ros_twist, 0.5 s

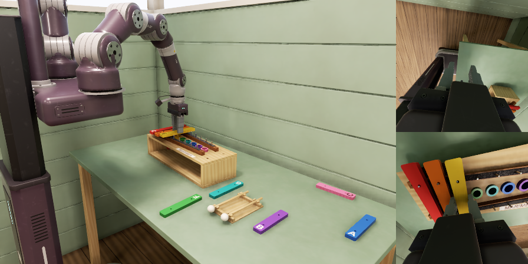R 480 19 907, 0 1 -100, -6 -100 -1, 29. L 141 445 1015, 0 0 -100, 100 -6 0, 37. Base. Camera -286 -1030 1298, 62 73 -30, 76 -65 0

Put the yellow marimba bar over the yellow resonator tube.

right_twist: {linear: {x: 0.001, y: 0.002, z: -0.011}, angular: {x: 0.00, y: 0.00, z: 0.00}}
right_gripper: {position: 0.019}
left_twist: {linear: {x: 0.000, y: 0.000, z: 0.000}, angular: {x: 0.00, y: 0.00, z: 0.00}}
left_gripper: {position: 0.037}
cmd_vel: {linear: {x: 0.000, y: 0.000}, angular: {z: 0.000}}
